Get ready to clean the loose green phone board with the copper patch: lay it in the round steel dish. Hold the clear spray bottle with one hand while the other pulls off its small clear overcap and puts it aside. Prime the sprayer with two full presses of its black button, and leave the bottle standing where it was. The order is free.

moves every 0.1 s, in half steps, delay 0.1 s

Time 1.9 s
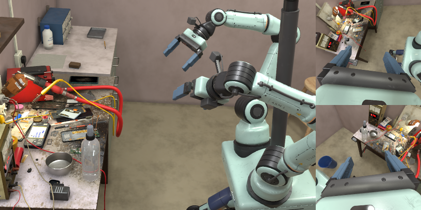C531 R528651578436564457432479570094e638628610 L535640490461568562592535518094e627629446

hold
R500494500e501490488 L500494500e503490510
R500480500e503470470 L500480500e507468525
R498462500e503448453 L498462500e508444539
R496442500e502434445 L496444500e507428546
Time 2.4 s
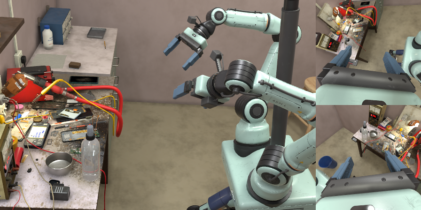C531 R528648578436564457432479570094e639625607 L535637490461568562592536518094e627625449

R494430501500500502500e498428444 L496430500e503422544
R496430500e499430450 L496430500500500502500e502424536
R498436500e497432456 L498434500e501428532
R500442498e498436460 L500444500e503432528
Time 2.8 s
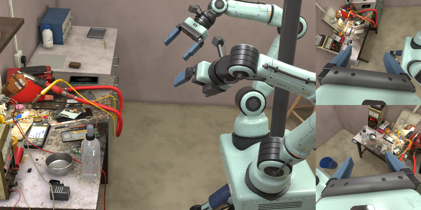C531 R527638578436563457432478570094e638614598 L535626490461568562591536518094e628613456

R500452498e498440460 L500452500e505434528
R502468500500500498500e498450460 L502468500500500498500e507444527
Re498468466 Le504462524
R504498500 L502498500
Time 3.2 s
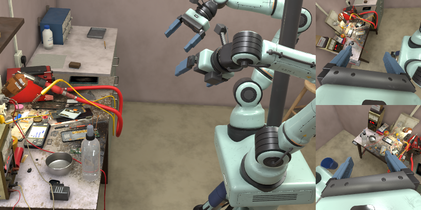C531 R527631578436564457432479570094e638605592 L535620490461568562592536518094e629604460

hold
hold
hold
hold
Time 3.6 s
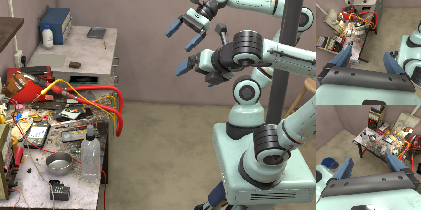C531 R528632578436564457432479570094e638605591 L536620490461568563592535518094e629604461

hold
R477506506
R453512511
R417522519
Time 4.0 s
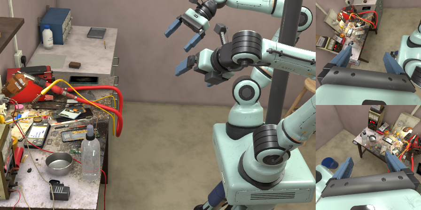C531 R525632578436564457432479570094e636604592 L536620490461568562592535518094e629604461

R390530522 L496500500
R374534525 L490510503502498500500
R368536526 L483526506504496500500
R368538528 L469550511510490499500
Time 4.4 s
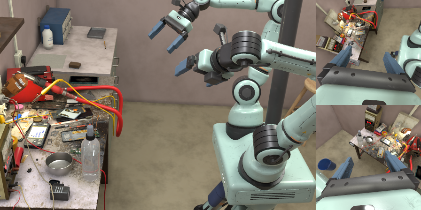C531 R509636582437564457432480570094e624600596 L535621490461568563592535519094e629604461

R366540526 L453574515514486501500
R366544524500502500500 L440594520518482500500
R367550520500504500500 L430606521520478500500
R373562513500508498500 L428612522520478500500
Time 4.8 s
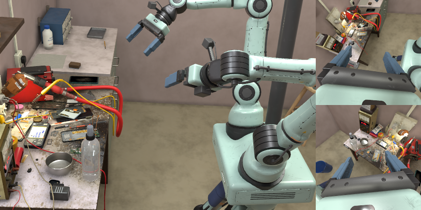C531 R486644586437564457432480570094e597599603 L526635493456562565590533530094e627603460

R380572505500512496460 L428614522520476502500
R389584494497516494460 L428616522522476502500
R400594482497520492460 L426616522522476502500
R413604473497524490490 L426616522522476500500
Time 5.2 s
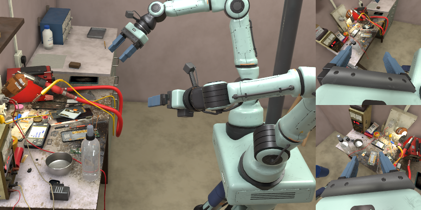C531 R467657586436566461437483575054e578603605 L514653497447553566585529545094e618602458

R424612464497528490500 L426616522520476500500
R437618458497530488500 L428618522520478500500
R449622451497532488500 L428620520520478500500
R456624448497532486500 L425620518520476500500
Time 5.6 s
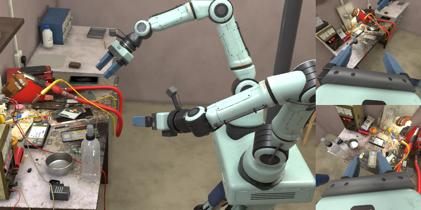C531 R456675580435570470448488585052e565608602 L502671501440545566579522557094e599601457

R458624446497532486500 L423618518520474500500
R460624446497532486500 L423616516520474502500
R460624446497534486500 L423616514520474502500
R462622446497534486500 L423614514520474502500
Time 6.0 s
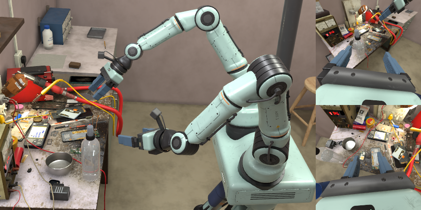C531 R450695571436574480463494593052e551613592 L491690505432538562571514569094e572605465

R462622446499534486500 L423614516520476502500
R462622446499532486500e426568373 L423614518520476502500
R462622448499532486500e434582366 L425612518520476502500
R462618448497532488500e442592365 L435600517518480502500
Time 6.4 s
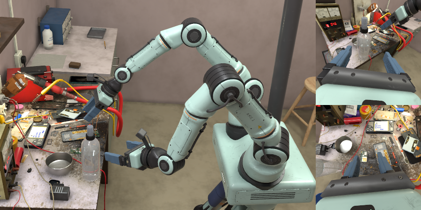C531 R444715563440579490481498598052e539624573 L478708507424531557561507579094e548619473

R467610451497530488500e453598374 L447584514516482502500
R474588459497524492500e467588397 L461560510512488501500
R481562470499516494500e480568424 L473540509508490501500
R488536483e491542455 L485522506
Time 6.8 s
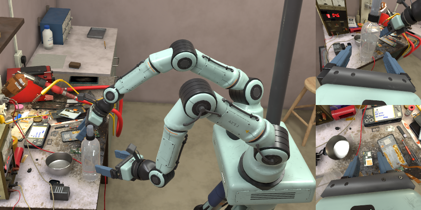C531 R439731556444583497495500600052e533638555 L471720509419527553555501584094e537631477

R495516490500504498500
hold
hold
hold
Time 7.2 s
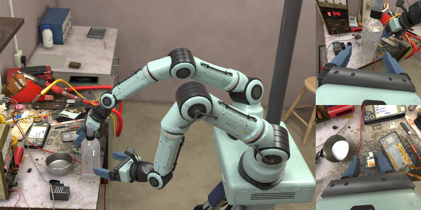C531 R438733555444583498497500600052e532641552 L470721510418526552554500584094e536633477

hold
R496524500 L481506512
R494548499 L461512526
R492564499 L440518540
R492564499 L429520548
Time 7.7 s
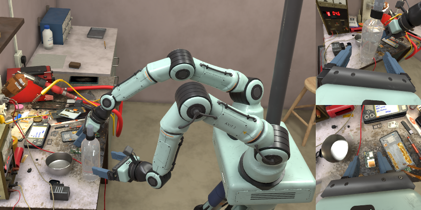C531 R438737555444583498497500600052e530644553 L467722512418526552554500584094e534635479

R496552498 L429516548
R498542498 L434512543
R500526500 L443508536
R500514500500502500500 L455504529
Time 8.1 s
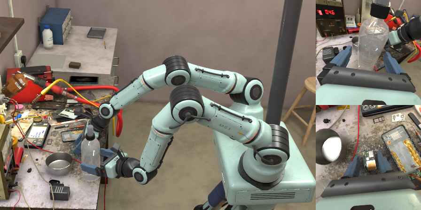C531 R437745555444583498497500600052e528649553 L456724519418526552554500584094e531640484

L470502519
hold
hold
hold
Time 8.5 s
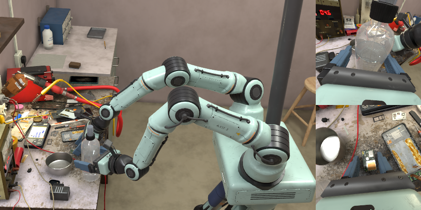C531 R437745555444583498497500600052e528649553 L451725522418526552554500584094e530642485

hold
R500506500500500500460 L498500500500500500460
R500506500500500500460 L498500500502500500460
R500508500500500500460 L498500500502500500460
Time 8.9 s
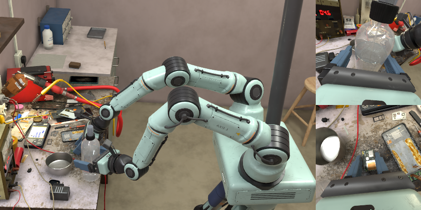C531 R437745555444583498497500600036e528649553 L451725522418526552554500584068e530642485

L500500498500500500460
L500500498500500500490
L500500498500500500490
L498500498500500500490
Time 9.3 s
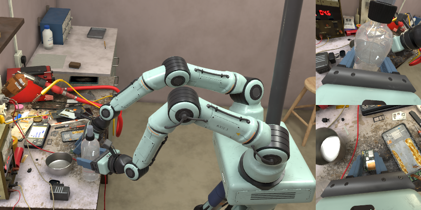C531 R437745555444583498497500600036e528649553 L451725522418525552554500584066e530642485

hold
hold
hold
hold
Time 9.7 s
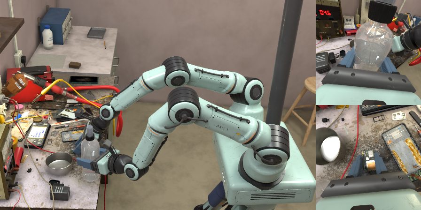C531 R437745555444583498497500600036e528649553 L451725522418526552554500584066e530642485

hold
hold
hold
L496500500
hold
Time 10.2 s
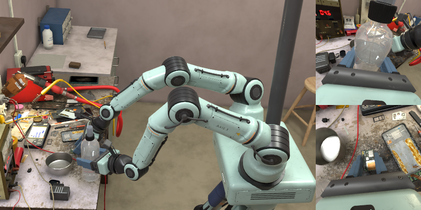C531 R437745555444583498497500600036e528649553 L451725522418526552554500584066e530642485

hold
hold
R500482500 L500490500
R498458498 L500478496
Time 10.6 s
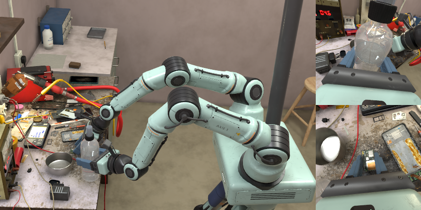C531 R437745555444583498497500600036e528649553 L451725522418526552554500584066e530642485

R493428487500496500500 L499474476
R485418467500492500500 L499478452
R471432435500486500500 L499488436e507490471
R456454406500478500500 L500492438
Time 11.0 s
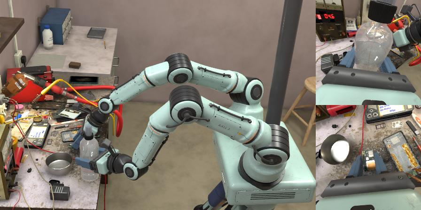C531 R435734550444583496494500600036e531645550 L451721516418526552554500584066e532639482

R446474387500474500500 L500496458
R444484383500472500500
R453490396500476500500 L499498490
R463494417500480500500 L500498496
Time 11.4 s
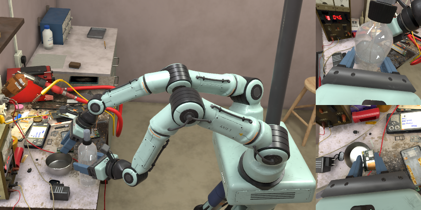C531 R426730533446583489480500598036e528656546 L450721511419526552554500584066e532639479

R478496448
R489498473
hold
hold
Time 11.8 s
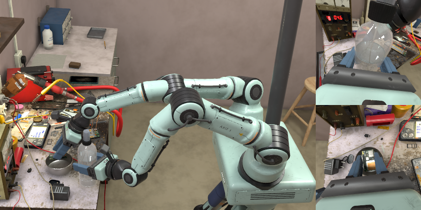C531 R423730527446583486475500597036e527663546 L450721511418526552554500584066e532639479

hold
hold
hold
hold
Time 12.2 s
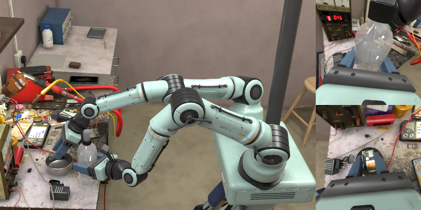C531 R423730527446583486474500597036e527663546 L450721511418526552554500584066e532639479

L502498502
hold
hold
L502498500
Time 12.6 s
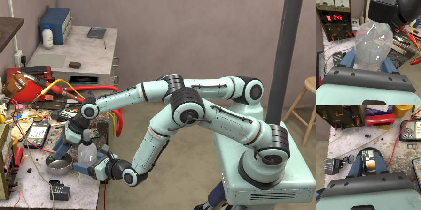C531 R423730527446583486474500597036e527663546 L450721511418526552554500584066e532639479

hold
hold
R500522500
R500544500
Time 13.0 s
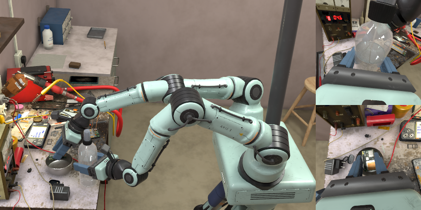C531 R423730526446583486474500597036e527663546 L451721511418526552554500584066e532639479

R502564500
R500566500
R502558500
R500544498
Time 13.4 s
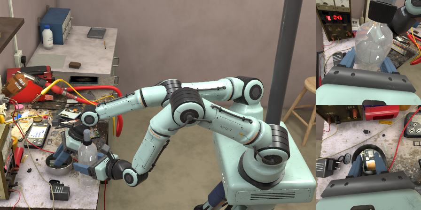C531 R423740526446583486474500597036e526670547 L451721511418526552554500584066e532639479

R500528500
hold
R500506500
hold
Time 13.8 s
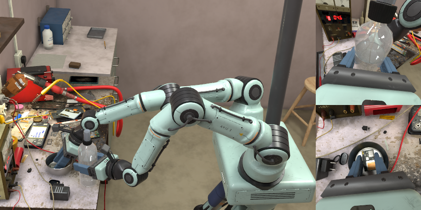C531 R423744526446583486475500597036e525673547 L451721511418526552554500584066e532639479

hold
hold
R502500500500500500510
R502500500500500500505
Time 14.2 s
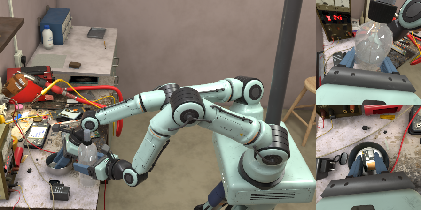C531 R423744526446583486475500597046e525673547 L451721511418526552554500584066e532639479

hold
hold
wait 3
R500474500
R500448502
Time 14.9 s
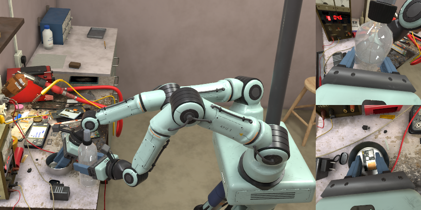C531 R423744526446583486475500597041e526672547 L451721511418526552554500584066e532639479

R502418502500498500500
R511404509
R530396519500494500500
R553394529502488500509
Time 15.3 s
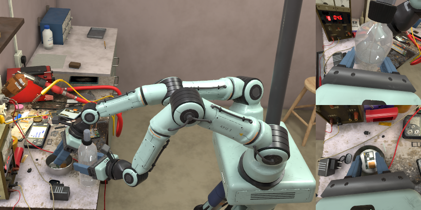C531 R424732527446583485474500596041e528659546 L451721511418526552554500584066e532639479

R573392527502484498500
R588392517502480498500
R595392502500480498500
R595392490500478498500
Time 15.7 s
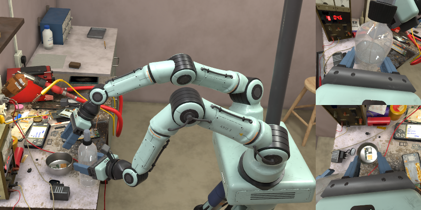C531 R435714531448583481466500594050e536635549 L451721511418526552554500584066e532639479

R594392480502478496500
R594392474502478496500
R593392470502480496500
R589394469502480498500 L500498504
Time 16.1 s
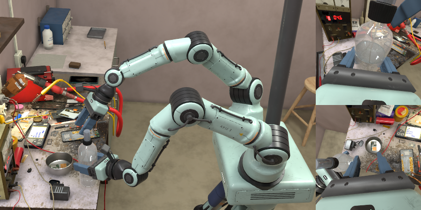C531 R450697528451584475455500589050e549618552 L451721511418526552554500584066e532639479

R577408470502484498500 L501498526
R562426475500486498500 L501500548
R539454486 L503504564
R519476494 L502512562
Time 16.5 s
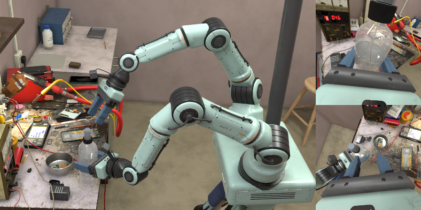C531 R461684523454584472447500585050e558611554 L451721514418525552554500584066e532639481

L503518546
L502524524
L501516508
L500510502
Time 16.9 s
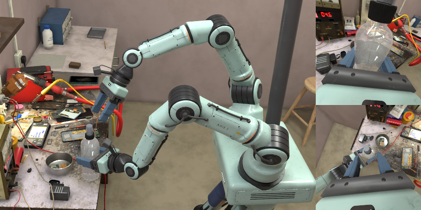C531 R463681523455584471446500584050e560609554 L451724522418526552554500584066e530642485

hold
hold
hold
R491514493
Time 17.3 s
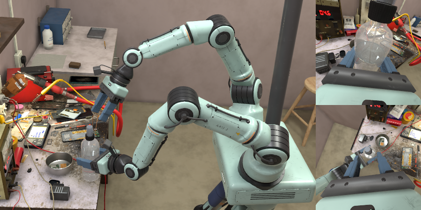C531 R463681523455584471446500584050e560609554 L451725522418526552554500584066e530642485

R483530488
R476542482
R472548483
R474548483
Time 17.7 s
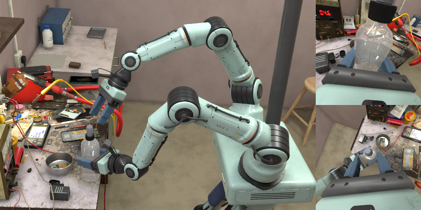C531 R461685521455584471446500584050e556612552 L451725522418525552554500584066e530642485

R476546484
R478538484500500500500
R483532488
R487522491
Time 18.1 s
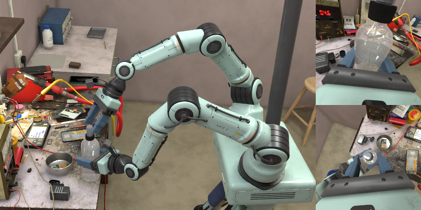C531 R457692518455584471446500584050e552617550 L451725522418526552554500584066e530642485

hold
hold
hold
hold
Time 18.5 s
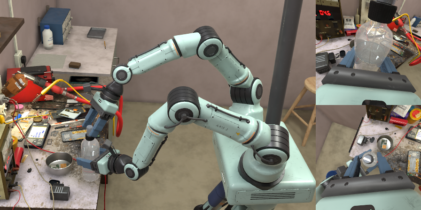C531 R456694517455584471446500584050e551618549 L451725522418525552554500584066e530642485

R500500500500500500460
R500500500500500500460
R500500500500500500460
R500500500500500500479
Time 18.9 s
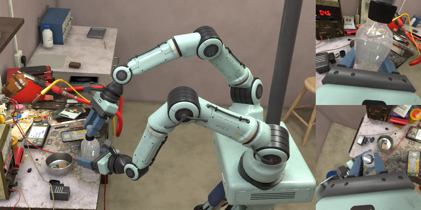C531 R456695517455584471446500584021e551618549 L451725522418525552554500584066e530642485

hold
hold
L500502500500500498500
hold
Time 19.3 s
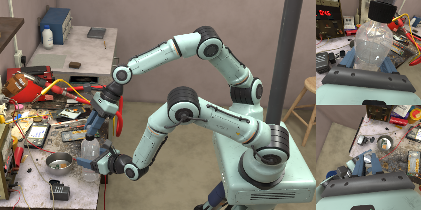C531 R456695517455584471446500584021e551618549 L451725522418525552554500584066e530642485

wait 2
R500496500 L500506500
R500494500 L500510500
R500490500 L500516500
R498486500 L500520500
R498482500 L500522500
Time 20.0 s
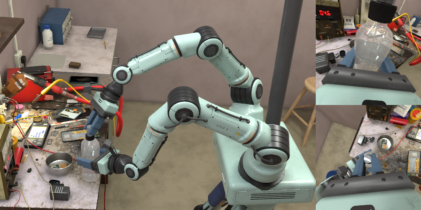C531 R456695517455585471446500584021e551618549 L451725522418525552554500584066e530642485

R498480500 L500526498
L500526498
R500480498
R500480498
